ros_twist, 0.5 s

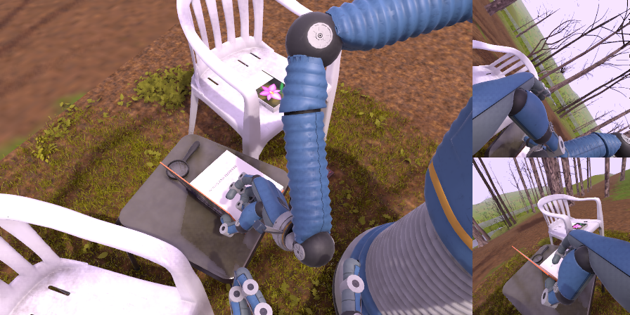R 671 -248 628, 66 -33 -67, -42 -91 3, 27, tips 29 38 176, 30 112 178, 11 69 120, -19 65 107. L 614 68 906, -13 -99 6, -99 12 -3, 154, tips 26 17 196, 37 -167 199, 7 -168 200, -22 -169 194. Camera 761 246 1483, -15 -61 -78, -97 24 0

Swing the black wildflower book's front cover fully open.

right_twist: {linear: {x: 0.078, y: 0.038, z: -0.058}, angular: {x: -0.39, y: 0.17, z: 0.52}}
right_gripper: {position: 0.028}
right_thumb: {thumb_x: 0.000, thumb_y: 0.000, thumb_z: 0.000}
right_index: {index_x: 0.000, index_y: 0.000, index_z: 0.000}
right_middle: {middle_x: 0.000, middle_y: 0.000, middle_z: 0.000}
right_ring: {ring_x: 0.000, ring_y: 0.000, ring_z: 0.000}
left_twist: {linear: {x: 0.000, y: 0.000, z: 0.000}, angular: {x: 0.00, y: 0.00, z: 0.00}}
left_gripper: {position: 0.154}
left_thumb: {thumb_x: 0.000, thumb_y: 0.000, thumb_z: 0.000}
left_index: {index_x: 0.000, index_y: 0.000, index_z: 0.000}
left_middle: {middle_x: 0.000, middle_y: 0.000, middle_z: 0.000}
left_ring: {ring_x: 0.000, ring_y: 0.000, ring_z: 0.000}
